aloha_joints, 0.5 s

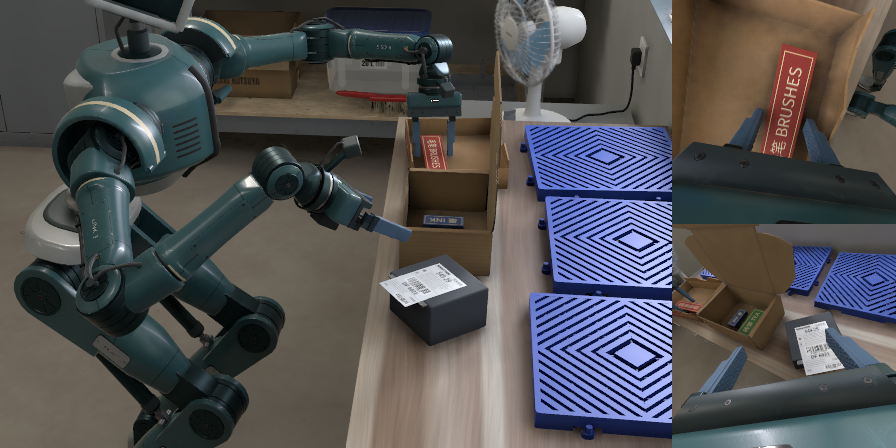R joints 48 62 -22 111 -94 68 -5, 523 -257 179, 62 54 -57, 66 -75 0, 110. L joints 76 57 -68 84 -86 88 -51, 523 310 25, 7 -29 -96, -97 -23 0, 57. Torso joints 197. Base. Camera 780 -1599 948, -21 84 -50, 97 23 -2
[1.319, 0.994, -1.194, 1.471, -1.493, 1.527, -0.887, 0.52, 0.844, 1.078, -0.387, 1.936, -1.634, 1.190, -0.094, 1.00, 0.197, 0.000, 0.000, 0.000]

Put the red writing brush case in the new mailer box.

[1.313, 0.995, -1.195, 1.470, -1.495, 1.521, -0.890, 0.16, 0.844, 1.079, -0.387, 1.936, -1.634, 1.190, -0.094, 1.00, 0.197, 0.000, 0.000, 0.000]
